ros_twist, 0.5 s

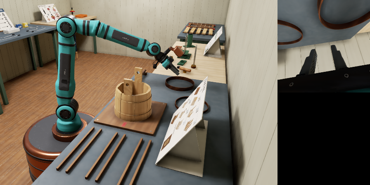R 755 336 941, 73 23 -65, -30 95 0, 35. Base. Camera 1103 -1052 1489, -37 81 -45, 91 42 2

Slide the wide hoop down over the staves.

twist: {linear: {x: 0.000, y: 0.008, z: -0.123}, angular: {x: 0.02, y: -0.05, z: -0.16}}
gripper: {position: 0.035}
cmd_vel: {linear: {x: 0.000, y: 0.000}, angular: {z: 0.000}}
